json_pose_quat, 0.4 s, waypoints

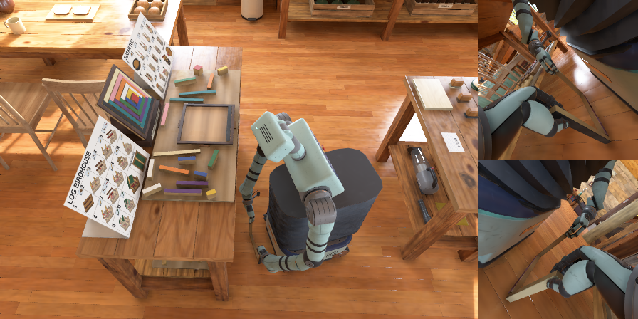R 327 -121 194, 6 14 -99, 8 99 14, 7, tips 13 30 104, 18 48 106, 1 50 105. L 331 101 198, 3 -15 -99, -21 97 -15, 3, tips 12 -31 104, 19 -49 106, 3 -45 105. Base. Camera 630 749 2048, -15 -58 -80, -96 27 -1
{"right": {"position": [0.327, -0.121, 0.194], "rotation": [0.025, 0.042, 0.996, 0.071], "gripper": 0.007, "thumb": [0.013, 0.030, 0.104], "index": [0.018, 0.048, 0.106], "middle": [0.001, 0.050, 0.105]}, "left": {"position": [0.331, 0.101, 0.198], "rotation": [0.005, -0.105, 0.992, -0.074], "gripper": 0.003, "thumb": [0.012, -0.031, 0.104], "index": [0.019, -0.049, 0.106], "middle": [0.003, -0.045, 0.105]}, "base": [0.000, 0.000, 0.000]}

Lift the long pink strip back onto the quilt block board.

{"right": {"position": [0.328, -0.114, 0.193], "rotation": [0.029, 0.051, 0.996, 0.073], "gripper": 0.000, "thumb": [0.017, 0.056, 0.091], "index": [0.015, 0.026, 0.095], "middle": [0.003, 0.042, 0.101]}, "left": {"position": [0.332, 0.093, 0.198], "rotation": [0.007, -0.107, 0.991, -0.076], "gripper": 0.000, "thumb": [0.021, -0.065, 0.084], "index": [0.015, -0.016, 0.083], "middle": [0.004, -0.042, 0.104]}}
